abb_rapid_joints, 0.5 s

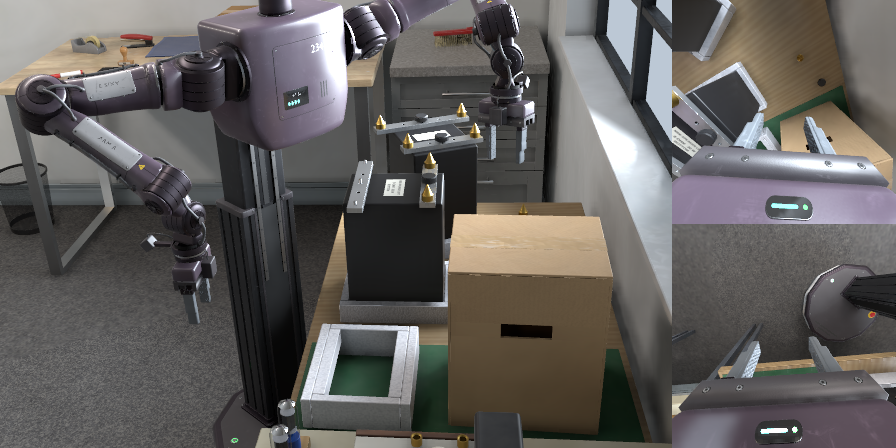R joints 79 113 -121 136 -56 -25 -115, 180 -369 890, 0 0 -100, -63 77 0, 70. L joints 133 61 -132 115 -73 15 -122, 445 287 1081, 8 -7 -99, 99 14 6, 58. Torso joints 811. Base. Camera 1471 -1086 1790, -68 58 -45, 67 74 -7
T_ROB_R: MoveAbsJ [79.4,112.9,-121.4,136.5,-55.8,-25.1,-114.9], vmax, fine, tool0;
T_ROB_R: g_MoveTo 70.1;
T_ROB_L: MoveAbsJ [132.7,61.1,-132.0,115.2,-72.6,15.3,-122.1], vmax, fine, tool0;
T_ROB_L: g_MoveTo 58.1;
Set_torso [810.6];
Set_base [0.0,0.0,0.0];

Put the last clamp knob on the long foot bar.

T_ROB_R: MoveAbsJ [79.2,113.6,-121.5,137.0,-55.5,-25.4,-115.2], vmax, fine, tool0;
T_ROB_L: MoveAbsJ [133.2,61.8,-132.1,115.9,-73.0,15.1,-122.1], vmax, fine, tool0;
Set_base [103.0,-79.3,2.4];
